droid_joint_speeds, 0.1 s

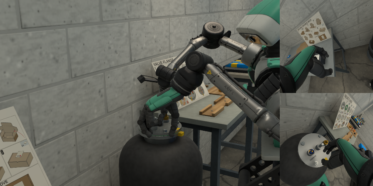R joints 124 20 -122 100 -86 97 -32, 479 -118 109, 0 0 -100, 22 -97 0, 24, tips 15 27 124, 24 66 125, 6 66 126, -10 40 66, -21 39 59. L joints 135 114 -96 137 81 -90 31, 339 402 230, 0 -1 -100, -99 -17 1, 44, tips 15 -17 125, 24 -76 125, 6 -77 125, -10 -40 66, -22 -39 60. Torso joints 251. Base. Camera 94 1214 567, 34 -91 -26, -94 -34 -3

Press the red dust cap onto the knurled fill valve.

[-0.02, -0.02, 0.00, -0.04, 0.00, 0.00, -0.02, 0.75, 0.000, 0.000, 0.000, 0.000, 0.000, 0.000, 0.000, 0.000, 0.000, 0.000, 0.000, 0.000, 0.000, 0.000, 0.000, -0.01, -0.02, -0.02, -0.02, -0.01, 0.02, 0.00, 0.54, 0.000, 0.000, 0.000, 0.000, 0.000, 0.000, 0.000, 0.000, 0.000, 0.000, 0.000, 0.000, 0.000, 0.000, 0.000, 0.000, -0.007, -0.095, -0.07]
